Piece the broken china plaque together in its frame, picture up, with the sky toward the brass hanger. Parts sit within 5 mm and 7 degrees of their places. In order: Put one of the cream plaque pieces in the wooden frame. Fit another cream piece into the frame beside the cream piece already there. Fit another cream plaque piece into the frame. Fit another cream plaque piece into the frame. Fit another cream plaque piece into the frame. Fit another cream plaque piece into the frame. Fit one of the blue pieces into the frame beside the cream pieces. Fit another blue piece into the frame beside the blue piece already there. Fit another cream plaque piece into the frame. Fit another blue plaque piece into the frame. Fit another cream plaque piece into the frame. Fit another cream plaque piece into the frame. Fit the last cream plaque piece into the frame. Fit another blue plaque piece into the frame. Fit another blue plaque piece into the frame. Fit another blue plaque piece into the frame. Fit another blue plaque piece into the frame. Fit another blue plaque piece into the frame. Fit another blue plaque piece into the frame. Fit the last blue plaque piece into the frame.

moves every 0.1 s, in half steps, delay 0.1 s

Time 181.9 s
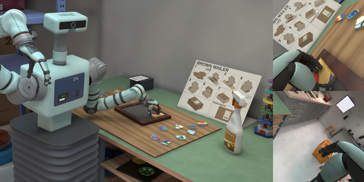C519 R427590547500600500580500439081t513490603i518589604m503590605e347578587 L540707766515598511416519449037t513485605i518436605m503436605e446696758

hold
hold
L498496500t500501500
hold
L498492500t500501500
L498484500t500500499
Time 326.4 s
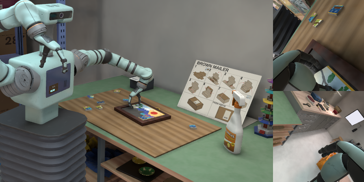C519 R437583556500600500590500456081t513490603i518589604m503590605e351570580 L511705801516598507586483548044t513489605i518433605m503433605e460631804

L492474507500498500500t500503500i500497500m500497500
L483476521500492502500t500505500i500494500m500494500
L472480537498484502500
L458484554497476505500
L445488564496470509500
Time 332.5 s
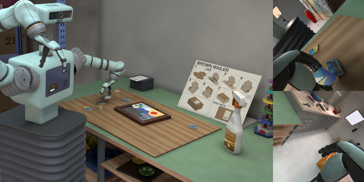C519 R437583556500600500590499456081t513490603i518589604m503590605e351570580 L465701820500600500573500569043t513489605i518434605m503433605e421638809

L540494466498538500500e540482506
L542492464498536500500
L542494464500536500500e545488501
L542494466500536500500e547486500
L540494466500536498500e543486499
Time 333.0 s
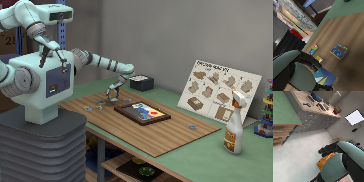C519 R437583556500600500590499456081t513490603i518589604m503590605e351570580 L476700811499600500591500542043t513489605i518434605m503433605e431635810

L540494466500536498500e547480498
L542494464498538498500
L542496466498538498500
L540496466501536496500
L540496466499536494500
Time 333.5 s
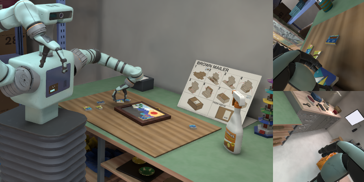C519 R437583556500600500590500456081t513490603i518589604m503590605e351570580 L489700801501600500600499503043t513489605i518434605m503433605e446633808

L538496465499536494500e535498491
L538496467499536494500e533500491
L538496467498536491500e527512489
L538498465496536491500
L538498467496536491500
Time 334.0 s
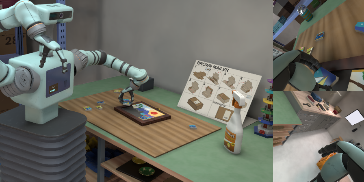C519 R437583556500600500590500456081t513490603i518589604m503590605e350569580 L500700791507600498595493468043t513489605i518434605m503433605e455635805

L540500468496536491500
L540500468497536493500e530512486
L538502467497536495500
L535502469497532495500
L531504472497528497500e524516485
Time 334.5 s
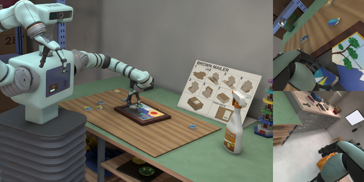C519 R437583556500600500590500456081t513490603i518589604m503590605e351570580 L510701783511599492579487441043t513489605i518434605m503433605e461639802

L523506480498522498500e519510488
L513506488500512498500e512506492
L505502495500506498500
hold
hold
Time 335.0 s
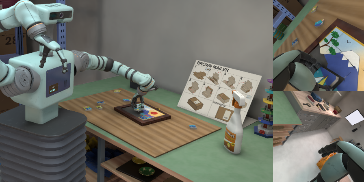C519 R437583556500600500590500456081t513490603i518589604m503590605e351570580 L516703778511599490568485428043t513489605i518434605m503433605e465642799

hold
hold
L496498501
L495498503
hold
hold
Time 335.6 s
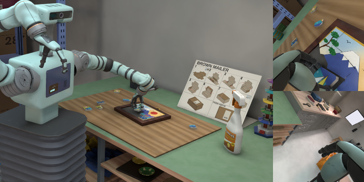C519 R437583556500600500590500456081t513490603i518589604m503590605e351570580 L516703778511599489568485428043t513489605i518434605m503433605e464642800

hold
L500504500
L500512500t500488498i499507499m501503500
L500512500
L500508500500498500500
L500506500
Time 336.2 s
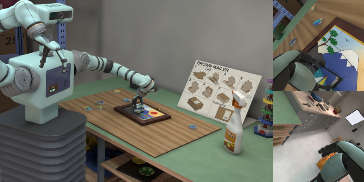C519 R437583556500600500590500456081t513490603i518589604m503590605e351570580 L516705779511599490568485428043t513488604i518434605m504433605e464644799

L500502500
L502498500
L502498502t500492499i500506499
Lt500497500i500502500m500501500
Lt500501500i500499500m500499500
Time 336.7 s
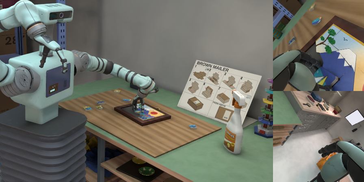C519 R437583556500600500590500456081t513490603i518589604m503590605e351570580 L517707779511599489568485429043t512489604i518434605m504432605e465646798

Lt500501500i500498500m500498500
Lt500501500i500498500m500498500
Lt500502500i500498500m500497500
Li500498500m500498500
Lm500499500
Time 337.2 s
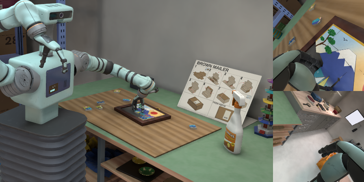C519 R437583556500600500590500456081t513490603i518589604m503590605e351570580 L517707779511599489568485429048t512490604i518431605m504430605e465645798

hold
L501496496
L505496495
L505496495
L503496495
hold
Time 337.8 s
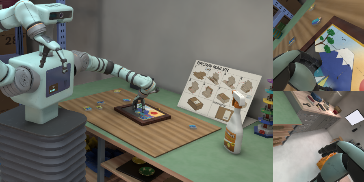C519 R437583556500600500590500456081t513490603i518589604m503590605e351570580 L518707778511599490568485429050t512492604i518430605m504429605e466646797

hold
hold
L496490501
L495482503
L495476505
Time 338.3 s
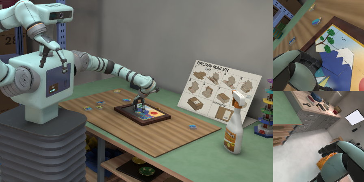C519 R437583556500600500590500456081t513490603i518589604m503590605e351570580 L518705778511599490568485429050t512492604i518429605m504429605e466644798

L494472511500498500500t500503500i500498500m499498500
L488474526502492502500t500506500i500494500m499495500
L482478545503484505500
L476484564506478509500
L471488578511474515500i500499500e490474510
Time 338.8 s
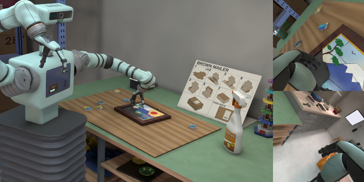C519 R437583556500600500590500456081t513490603i518589604m503590605e351570580 L514700788508599493576490436061t512497604i518424605m503424605e463636802

L469492587511470515500
L466496595508468510500
L463500598505468505500
L462502600503468503500
L460504600502468500500
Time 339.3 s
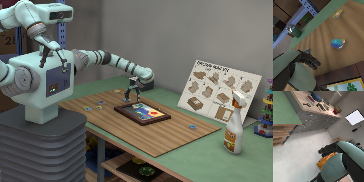C519 R437583556500600500590500456081t513490603i518589604m503590605e350569580 L505700814500600500592500462061t512498604i518424605m503424605e458632805

L461508598502468500500
L467512587502472500500
L472512572502476500500
L479514551502482500500
L487514530502490500500
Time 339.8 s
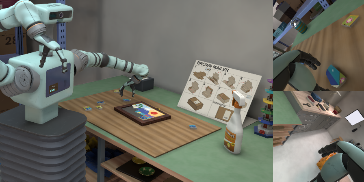C519 R437583556500600500590499456081t513490603i518589604m503590605e350569580 L497703836500600499599500486061t512498604i518424605m503424605e457638804

L493508513
hold
hold
hold
hold
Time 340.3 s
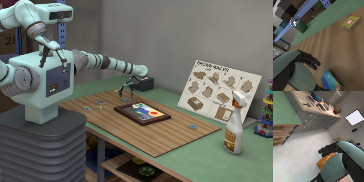C519 R437583556500600500590500456081t513490603i518589604m503590605e351569580 L496705838500600500599500488061t512498604i518424605m503424605e457639803

hold
L500496498
hold
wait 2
L502510498
L502524498500500498500
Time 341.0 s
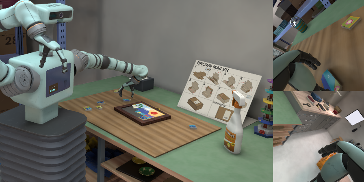C519 R437583556500600500590500456081t513490603i518589604m503590605e351569580 L497706838500600500599500487061t512498604i518424605m503424605e458640803

L502526498
L500520498t500497500i500503500m500503500
L498512500t500491500i500509500m500508500
L498504500t501497500i500502500m500501500
Lt501493500i500504500m500502500
